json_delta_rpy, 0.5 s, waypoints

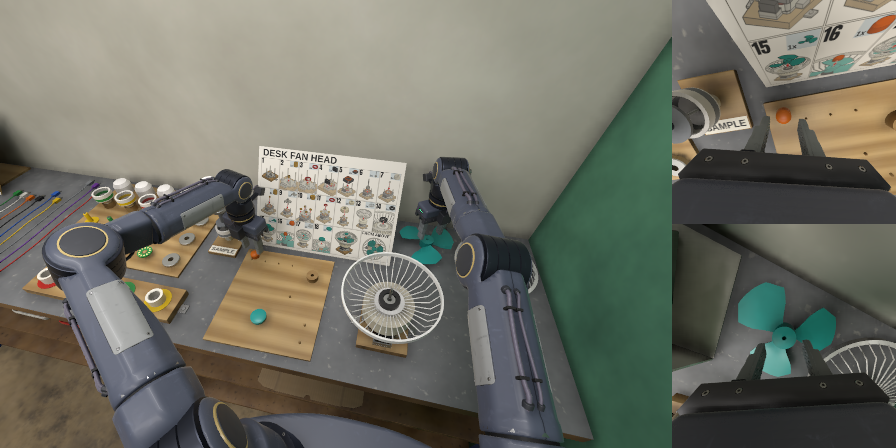R 702 -145 61, 0 0 -100, 49 -87 0, 52. L 551 364 53, 0 0 -100, -27 -96 0, 40. Base. Camera 54 17 711, 69 14 -71, 19 -98 0

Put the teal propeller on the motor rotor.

{"right": {"position": {"x": -1.7, "y": -0.6, "z": -29.5}, "rotation": {"roll": 0.0, "pitch": 0.1, "yaw": 0.0}}, "left": {"position": {"x": 0.1, "y": 0.1, "z": -0.1}}}
